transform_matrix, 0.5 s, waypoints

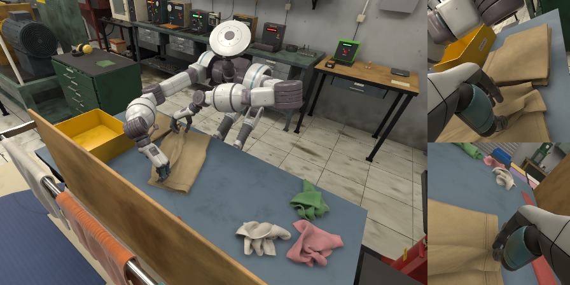R 907 149 53, 1 3 -100, 10 99 3, 0, tips 23 53 151, 30 70 154, 6 66 152. L 580 -28 65, 1 -1 -100, -60 80 -2, 30, tips 21 -33 153, 30 -83 154, 6 -84 154. Base. Camera 1371 751 825, -65 -45 -61, -60 80 5
right matrix: -0.995 0.103 0.008 0.907 0.103 0.994 0.029 0.149 -0.005 0.030 -1.000 0.053; gripper: 0.000; thumb: 0.023 0.053 0.151; index: 0.030 0.070 0.154; middle: 0.006 0.066 0.152
left matrix: -0.800 -0.600 0.014 0.580 -0.600 0.800 -0.010 -0.028 -0.005 -0.016 -1.000 0.065; gripper: 0.030; thumb: 0.021 -0.033 0.153; index: 0.030 -0.083 0.154; middle: 0.006 -0.084 0.154
base: 0.000 0.000 0.000

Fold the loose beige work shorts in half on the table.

right matrix: -0.995 0.103 0.008 0.907 0.103 0.994 0.029 0.149 -0.005 0.030 -1.000 0.054; thumb: 0.025 0.073 0.142; index: 0.029 0.053 0.147; middle: 0.007 0.061 0.150
left matrix: -0.818 -0.575 0.015 0.582 -0.576 0.817 -0.020 -0.031 -0.001 -0.025 -1.000 0.030; gripper: 0.029; thumb: 0.021 -0.034 0.154; middle: 0.006 -0.082 0.154
